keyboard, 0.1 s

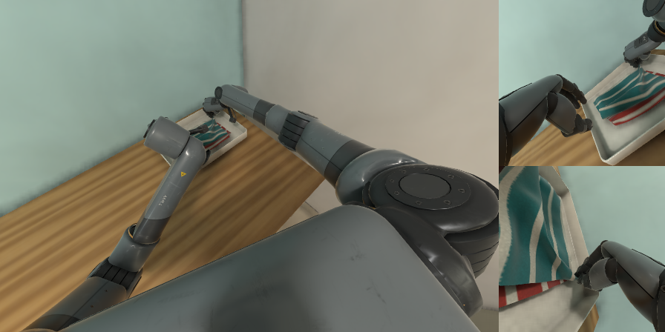R -187 571 660, -19 89 42, -98 -22 3, 0, tips 14 45 123, 24 50 125, 6 50 124, -13 48 121. L -256 432 369, -15 97 19, 59 24 -77, 32, tips 17 -23 123, 26 -71 125, 6 -71 124, -15 -71 121. Base. Head -22 58. Camera 1407, 0 85 53, 100 0 0

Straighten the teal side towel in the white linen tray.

R> a3 i1 q1 L> x1
